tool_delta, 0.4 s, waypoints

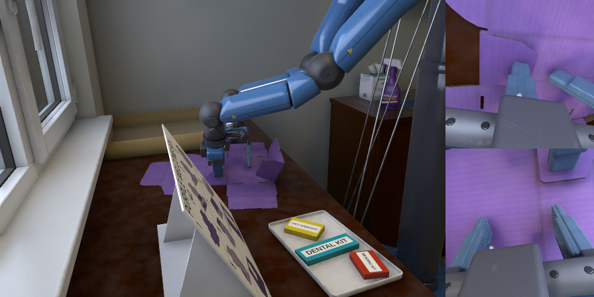R 16 483 1158, 1 88 -47, -100 0 -3, 80. L -40 479 1088, 1 94 34, 2 -34 94, 0. Base. Camera 503, -2 34 94, 100 5 0

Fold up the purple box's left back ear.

R497499508501500500500 L495481458500500500501 B501500500
